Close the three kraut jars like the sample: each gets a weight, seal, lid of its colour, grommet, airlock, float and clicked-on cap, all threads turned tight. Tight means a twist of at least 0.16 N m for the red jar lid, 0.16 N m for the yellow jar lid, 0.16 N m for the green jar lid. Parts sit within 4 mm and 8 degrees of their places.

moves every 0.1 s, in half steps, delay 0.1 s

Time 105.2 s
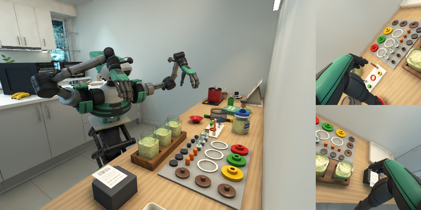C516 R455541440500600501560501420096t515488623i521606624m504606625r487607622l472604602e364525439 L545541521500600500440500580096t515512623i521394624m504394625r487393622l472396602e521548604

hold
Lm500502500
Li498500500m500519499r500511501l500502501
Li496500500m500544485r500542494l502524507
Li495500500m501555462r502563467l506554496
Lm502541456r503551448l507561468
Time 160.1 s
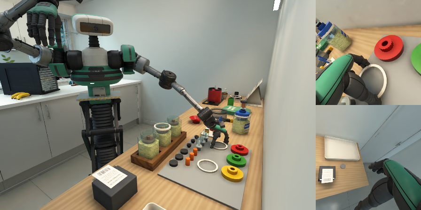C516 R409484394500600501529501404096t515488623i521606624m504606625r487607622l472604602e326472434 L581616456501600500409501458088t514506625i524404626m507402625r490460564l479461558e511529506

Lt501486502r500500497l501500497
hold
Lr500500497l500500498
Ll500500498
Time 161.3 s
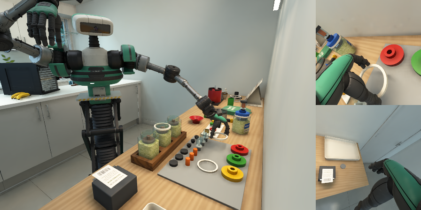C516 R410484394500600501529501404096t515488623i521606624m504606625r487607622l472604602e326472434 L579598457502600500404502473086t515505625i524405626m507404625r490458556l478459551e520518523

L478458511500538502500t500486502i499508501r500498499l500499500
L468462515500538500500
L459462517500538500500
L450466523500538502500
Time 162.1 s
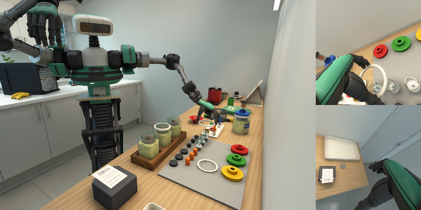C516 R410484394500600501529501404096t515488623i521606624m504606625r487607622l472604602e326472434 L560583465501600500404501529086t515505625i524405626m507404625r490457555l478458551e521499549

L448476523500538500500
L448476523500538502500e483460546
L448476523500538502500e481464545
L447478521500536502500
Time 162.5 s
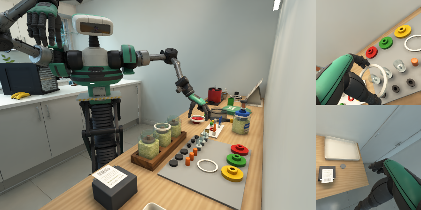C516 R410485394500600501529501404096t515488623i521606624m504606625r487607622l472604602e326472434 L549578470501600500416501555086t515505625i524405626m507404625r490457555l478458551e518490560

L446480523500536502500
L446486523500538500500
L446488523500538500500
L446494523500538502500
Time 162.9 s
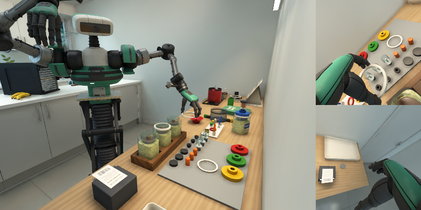C516 R410485394500600501529501404096t515488623i521606624m504606625r487607622l472604602e326472434 L537574475502600499435502576086t515505625i524405626m507404625r490457555l478458551e513482567

L446496523500538502500
L444500524502538500500
L444502524502536500500
L447504521500534502500
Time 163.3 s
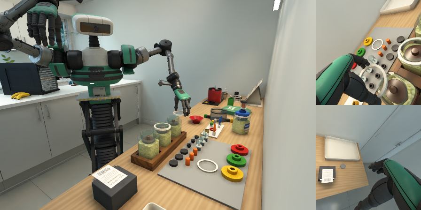C516 R410485394500600501529501404096t515488623i521606624m504606625r487607622l472604602e326472434 L525574480502600500458501591086t515505625i524405626m507404625r490457555l478458551e509475571

L455504520500530502500
L466504515500522500500
L479502508500514500500
L491502504
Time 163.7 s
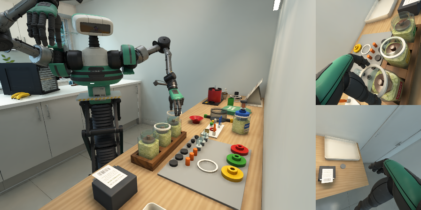C516 R410484394500600501529501404096t515488623i521606624m504606625r487607622l472604602e326472434 L518574483501600499475501597086t515505625i524405626m507404625r490457555l478458551e507471571

hold
L500500500500500502500
hold
hold
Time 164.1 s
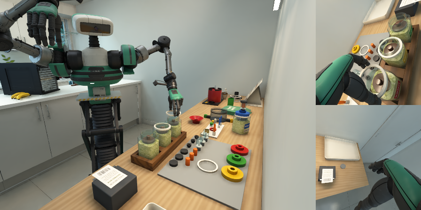C516 R410484394500600501529501404096t515488623i521606624m504606625r487607622l472604602e326472434 L517575484500600499475501597086t515505625i524405626m507404625r490457555l478458551e507470570

hold
hold
L499510496
L499520494
L499524494
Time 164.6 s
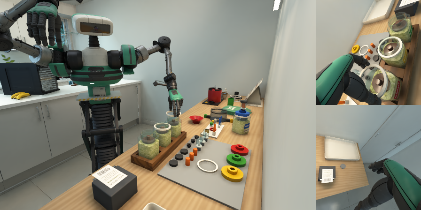C516 R409484394500600501529501404096t515488623i521606624m504606625r487607622l472604602e326472434 L517577483500600499475501597086t515505625i524405626m507404625r490457555l478458551e508473570

L499524496
L500520500
L498516500
L498510500
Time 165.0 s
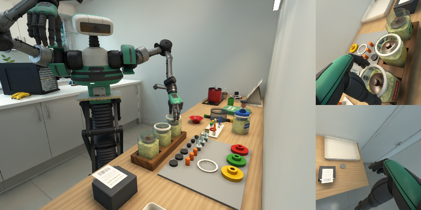C516 R410485394500600501529501404096t515488623i521606624m504606625r487607622l472604602e326472434 L517581483500600499475501597086t515505625i524405626m507404625r490457555l478458551e510477570

hold
hold
hold
L500506500
L500512500
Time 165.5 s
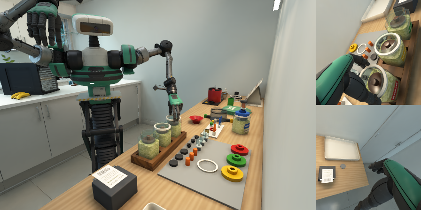C516 R410484394500600501529501404096t515488623i521606624m504606625r487607622l472604602e326472434 L517582482500600499475501597086t514505625i524405626m507404625r490457555l478458551e510478570

L500516500
L500514500t500490502i499506501m500505500
L500508502t500497501i500502500m500502500
Lt500501500i500499500m500499500
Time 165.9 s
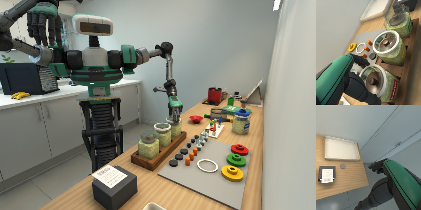C516 R410484394500600501529501404096t515488623i521606624m504606625r487607622l472604602e326472434 L517585482500600499475501597087t514506625i524405626m506404625r490457555l478458551e511480570

L499502504i500498500m500498500
Lt500501500i500498500m500498500
L500498502i500498500m500498500
L500490502t501504499i500495500m500494500r500501501l500501501
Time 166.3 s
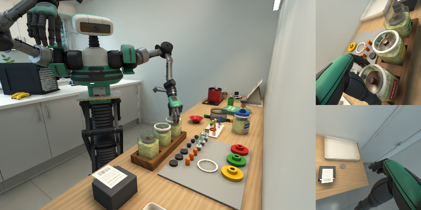C516 R410485394500600501529501404096t515488623i521606624m504606625r487607622l472604602e326472434 L517585483500600499475501597091t514508624i524402626m506401625r490457555l478458551e511480570

L498476502i500495499m500494500r500501502l500500503
L502460498t501501500i500497500m500497500r500502506l500501504
L510448478t500502499i500497499m500497500r500501504l501503504
L519444455r500502506l501502505
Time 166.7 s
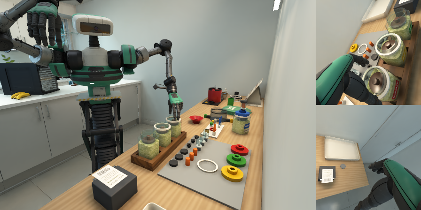C516 R409484394500600501529501404096t515488623i521606624m504606625r487607622l472604602e326472434 L518577481501600499475501597096t515510624i524397625m507396625r490459560l478460555e509474569

L532464428500498500500r500501505e524500458
L542488408t500501500
L545508401l500500502
L546522405r500500501
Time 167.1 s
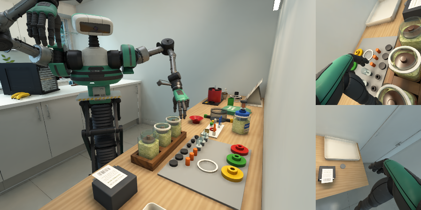C516 R409485394500600501529501404096t515488623i521606624m504606625r487607622l472604602e326472434 L526574464500600500474500597096t515512623i524395624m507394625r490460565l478461559e516479559

L544534407498498498500
L543544410
L543550411500498498500
L543554413500498498500
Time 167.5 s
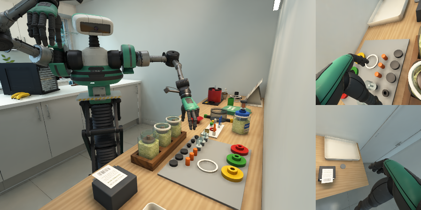C516 R410484394500600501529501404096t515488623i521606624m504606625r487607622l472604602e326472434 L535583444500600499473500596096t515512623i524395624m507394625r490460566l478461560e522502546

L541556414
L539556414
L539558414500498498500
L538560417e469562400
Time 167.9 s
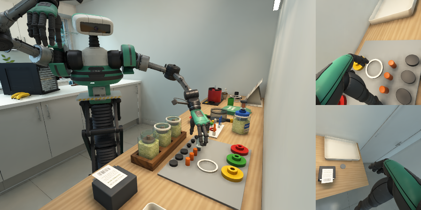C516 R410484394500600501529501404096t515488623i521606624m504606625r487607622l472604602e326472434 L543595426499600499472500596096t515512623i524395624m507394625r490460566l478461560e518523528

L536560425499498496500
L531558434
L521546455
L513530473
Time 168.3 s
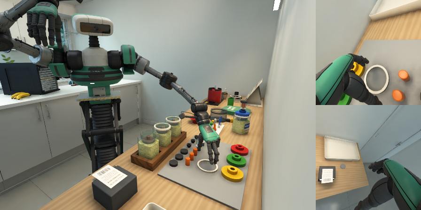C516 R410485394500600501529501404096t515488623i521606624m504606625r487607622l472604602e326472434 L549607413499600500471500596096t515512623i524395624m507394625r490460566l478461560e510532508

L507514486
hold
hold
hold
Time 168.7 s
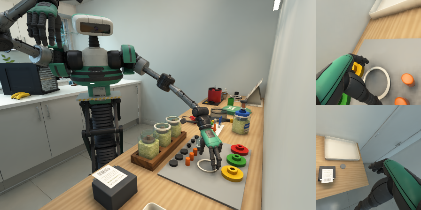C516 R410484394500600501529501404096t515488623i521606624m504606625r487607622l472604602e326472434 L550609411501600499471501596096t515512623i524395624m507394625r490460566l478461560e508532505

L500514502
L499528504498500500500
L498532502
L500528500
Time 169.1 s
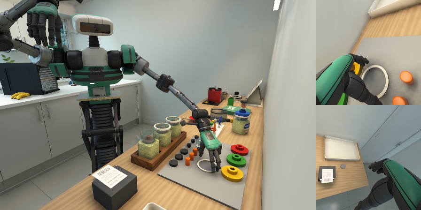C516 R410485394500600501529501404096t515488623i521606624m504606625r487607622l472604602e326472434 L550614411500600498471502596096t515512623i524395624m507394625r490460566l478461560e506534503

L500516500
hold
hold
Lt500497501i500506501m500503500
Lt500492501i500508501m500509500
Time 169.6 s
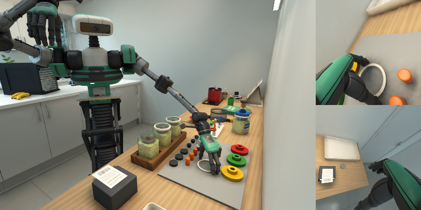C516 R410484394500600501529501404096t515488623i521606624m504606625r487607622l472604602e326472434 L550616411501600498471502596096t515512623i524396625m507394625r490460566l478461560e505535502

Lt500488501i500507501m500512500
Lt500493501i500505500m500505500
Lt500494500i500504500m500505500
Lt500495501i499502500m500502500l501500499
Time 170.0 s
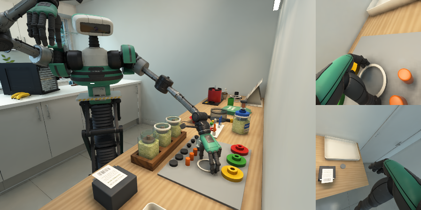C516 R409484394500600501529501404096t515488623i521606624m504606625r487607622l472604602e326472434 L550616411501600498471502596088t515505624i524403625m506402625r490460566l478461560e505535502

Lt501489502i499504501m500505500r500500498l501500498
Lt501483502i499507501m500507500r500500497l501500497
Lt501482502
Lt501482502i500508501m500507501r500500497l501500497
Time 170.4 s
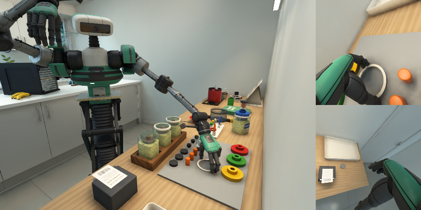C516 R409484394500600501529501404096t515488623i521606624m504606625r487607622l472604602e326472434 L550616412501600499471502596086t515505624i524404625m506404625r490460563l479461557e505535502

Lm500507500r500500497
Ll500500498
Lr500500497l500500498
L500498500
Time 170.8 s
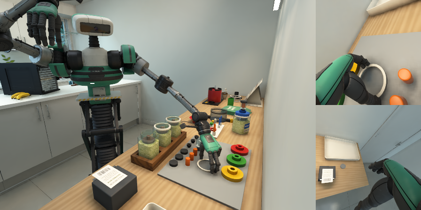C516 R409484394500600501529501404096t515488623i521606624m504606625r487607622l472604602e326472434 L550616411501600499471502596085t515504624i524404625m506404625r491460560l479461555e505535502

L500484500r500499497l500499498
L498462500
L484438503500504500500
L463424510500508500500t500483501r499499499l500499499
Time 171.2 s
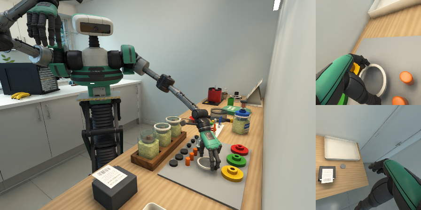C516 R410485394500600501529501404096t515488623i521606624m504606625r487607622l472604602e326472434 L549608411501600498472502596085t515504624i524404625m506404625r491459557l479460553e509532507

L438424517500516500500
L419434523500522500500
L411438525500524502500m500508500r500499499l500499499e528464556
L409440523502524502500e522464547
